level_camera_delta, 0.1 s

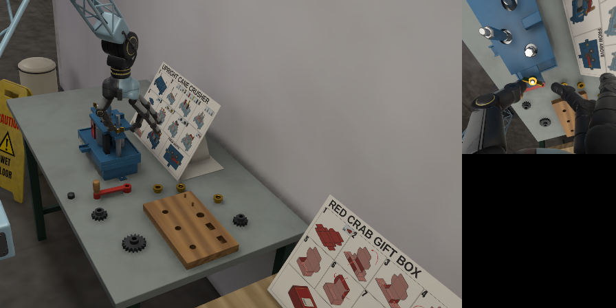R -277 777 1400, 0 100 1, 99 0 12, 47, tips 0 -36 176, 30 116 164, 0 34 178, -30 113 166. Base. Camera 973, 5 52 85, 100 -10 0

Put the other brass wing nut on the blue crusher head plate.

R501500527500497500501t500499500i500507495m500500500r500510492 B500500500
